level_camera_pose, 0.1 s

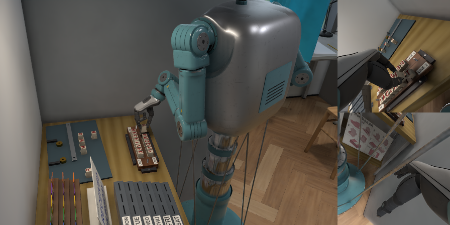R 279 874 1327, 15 99 -1, -98 15 9, 96, tips 15 -12 123, 21 106 124, 4 106 125. L -55 791 1147, 5 98 -19, 96 0 27, 6, tips 16 -31 124, 17 -61 126, 6 -45 63. Base. Camera 869, 4 53 85, 100 -7 0
R570719582515599499402515509096t500500500i500500500m500500500 L486698537505598481596500527006t500500500i500500500m500500500 B500500500

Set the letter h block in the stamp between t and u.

L486698537505598481596500526000t502485495i502515495
